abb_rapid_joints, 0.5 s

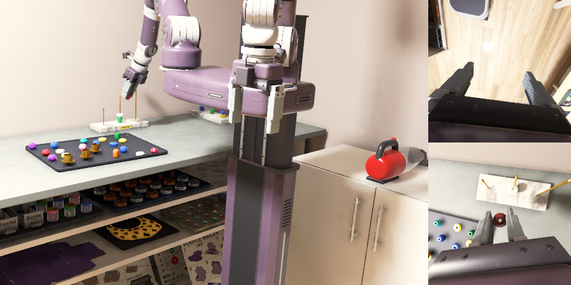R joints 113 54 5 93 68 18 75, -79 -687 164, 14 -42 -90, -95 -31 0, 27. L joints 34 10 16 117 0 37 -34, 323 364 309, 0 0 -100, 0 100 0, 94. Torso joints 872. Base. Camera 1077 1025 534, -67 -69 -26, -72 69 5
T_ROB_R: MoveAbsJ [112.7,54.3,5.0,93.3,68.1,18.2,75.3], vmax, fine, tool0;
T_ROB_R: g_MoveTo 26.9;
T_ROB_L: MoveAbsJ [33.8,10.1,16.0,117.4,0.1,36.6,-33.9], vmax, fine, tool0;
T_ROB_L: g_MoveTo 94.0;
Set_torso [872.2];
Set_base [0.0,0.0,0.0];

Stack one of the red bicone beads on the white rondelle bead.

T_ROB_R: MoveAbsJ [109.5,62.5,-7.5,86.6,36.1,16.5,124.2], vmax, fine, tool0;
T_ROB_R: g_MoveTo 17.0;
T_ROB_L: MoveAbsJ [33.8,10.2,16.0,117.4,0.0,36.6,-33.8], vmax, fine, tool0;
Set_base [0.1,0.1,0.0];
